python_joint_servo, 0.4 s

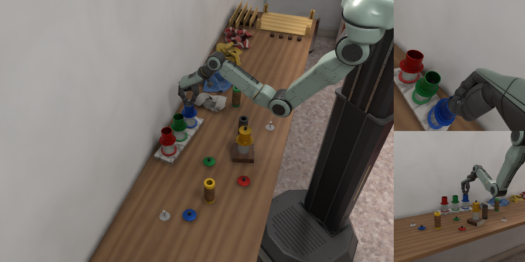R joints 61 26 90 12 -79 -17, 453 -538 1021, 2 -2 -100, 75 -66 3, 4, tips 20 42 149, 31 64 151, 8 65 150, -13 49 71. Torso joints 765. Base. Camera 1110 680 2180, -35 -62 -70, -85 52 -3
arm.servo_j([1.057, 0.456, 1.572, 0.209, -1.384, -0.304])
arm.gripper.move(0.004)
arm.move_thumb(0.020, 0.042, 0.149)
arm.move_index(0.031, 0.064, 0.151)
arm.move_middle(0.008, 0.065, 0.150)
arm.move_ring(-0.013, 0.049, 0.071)
torso.move(0.765)
base.move(0.000, 0.000, 0.000)

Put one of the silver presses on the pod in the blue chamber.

arm.servo_j([1.058, 0.457, 1.569, 0.214, -1.386, -0.312])
arm.gripper.move(0.006)
arm.move_thumb(0.020, 0.041, 0.149)
arm.move_index(0.031, 0.065, 0.151)
arm.move_middle(0.008, 0.066, 0.150)
